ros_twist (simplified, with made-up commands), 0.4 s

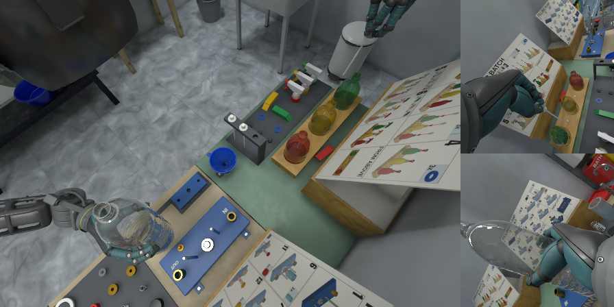R 498 -197 239, 52 85 9, 85 -52 -7, 74, tips 12 3 124, 21 92 125, 4 92 125, -12 94 121. L 588 472 343, -1 0 -100, -76 65 0, 1, tips 15 -39 124, 23 -51 125, 7 -58 126, -10 -43 55. Base. Camera 697 -78 710, -34 24 -91, 73 68 -9

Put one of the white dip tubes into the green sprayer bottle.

right_twist: {linear: {x: 0.000, y: 0.000, z: 0.000}, angular: {x: 0.00, y: 0.00, z: 0.00}}
right_gripper: {position: 0.059}
right_thumb: {thumb_x: 0.000, thumb_y: 0.000, thumb_z: 0.000}
right_index: {index_x: 0.000, index_y: 0.000, index_z: 0.000}
right_middle: {middle_x: 0.000, middle_y: 0.000, middle_z: 0.000}
right_ring: {ring_x: 0.000, ring_y: 0.000, ring_z: 0.000}
left_twist: {linear: {x: 0.032, y: 0.113, z: -0.023}, angular: {x: 0.00, y: 0.00, z: 0.03}}
left_gripper: {position: 0.000}
left_thumb: {thumb_x: 0.000, thumb_y: 0.000, thumb_z: 0.000}
left_index: {index_x: 0.000, index_y: 0.000, index_z: 0.000}
left_middle: {middle_x: 0.000, middle_y: 0.000, middle_z: 0.000}
left_ring: {ring_x: 0.000, ring_y: 0.000, ring_z: 0.000}
cmd_vel: {linear: {x: 0.000, y: 0.000}, angular: {z: 0.000}}
